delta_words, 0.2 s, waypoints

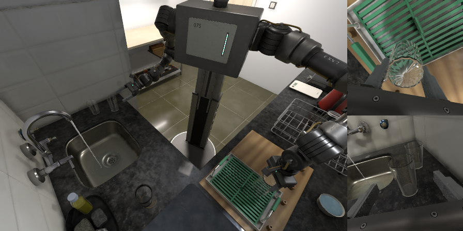R -346 691 858, -78 26 -57, -59 0 81, 105. L 429 665 266, -1 100 1, 0 -1 100, 58. Base. Camera 1637, 2 72 70, 100 -3 0

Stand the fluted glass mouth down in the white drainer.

R left 9 down 4 near 7 L left 1 down 6 close 10 B500500500
